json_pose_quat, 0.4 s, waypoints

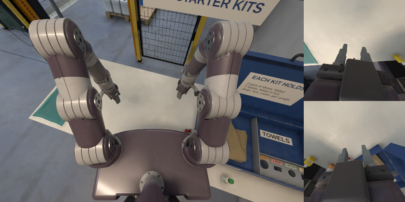R 410 -195 994, -1 0 -100, 65 -76 0, 45. L 372 230 999, 1 0 -100, -57 -82 -1, 44. Base. Head 0 62. Camera 9 -1 1666, 47 0 -88, 0 -100 0
{"right": {"position": [0.410, -0.195, 0.994], "rotation": [0.001, 0.938, 0.346, -0.004], "gripper": 0.045}, "left": {"position": [0.372, 0.230, 0.999], "rotation": [0.002, -0.954, 0.299, -0.003], "gripper": 0.044}, "base": [0.000, 0.000, 0.000], "head": [-0.001, 1.084]}

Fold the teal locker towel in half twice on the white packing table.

{"right": {"position": [0.409, -0.196, 0.994], "rotation": [0.001, 0.938, 0.346, -0.003]}, "left": {"rotation": [0.001, -0.953, 0.303, -0.003]}, "base": [0.042, 0.123, 0.111]}
